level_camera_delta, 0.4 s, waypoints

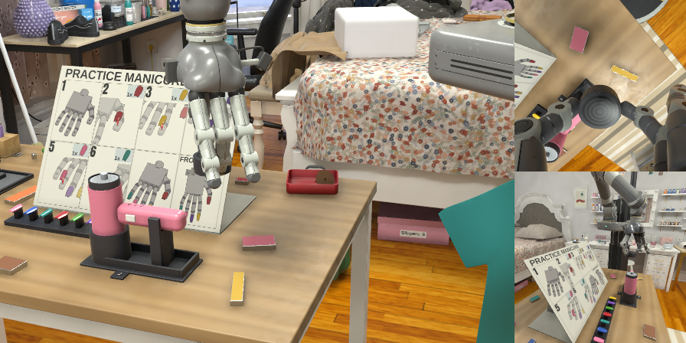R -77 350 1019, 0 100 0, 35 0 -94, 53, tips 0 -39 176, 30 102 174, 0 37 178, -30 106 172. Base. Camera 558, -1 35 94, 100 2 0

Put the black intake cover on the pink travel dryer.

R358494523499500501485t500510498i500507495m500485497r500501500 B500500500
